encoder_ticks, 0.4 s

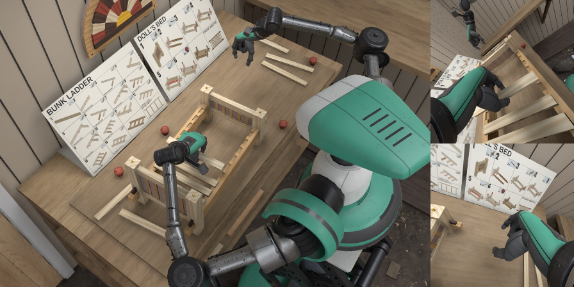R joints 104 70 -89 95 83 -67 45, 569 -330 208, -7 25 -97, 97 -22 -13, 33, tips 15 14 124, 15 80 125, 6 43 74, -10 40 66, -22 39 59. L joints 65 55 -54 109 105 -65 -40, 455 89 169, 4 -20 -98, -10 98 -20, 10, tips 15 -29 125, 16 -63 126, 7 -45 62, -10 -43 56, -22 -42 51. Torso joints 249. Base. Camera -37 678 1320, 34 -47 -82, -81 -58 0
3232,2842,1030,3132,2991,1289,2560,33,15,14,124,15,80,125,6,43,74,-10,40,66,-22,39,59,2792,2670,1436,3293,3243,1308,1591,10,15,-29,125,16,-63,126,7,-45,62,-10,-43,56,-22,-42,51,249,0,0,2048

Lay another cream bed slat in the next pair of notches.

3211,2885,978,3074,2876,1352,2763,33,15,14,124,15,80,125,6,44,74,-10,40,66,-21,39,59,2761,2671,1425,3293,3225,1336,1570,0,17,-44,121,17,-49,122,7,-45,62,-10,-43,56,-22,-42,51,249,0,0,2048
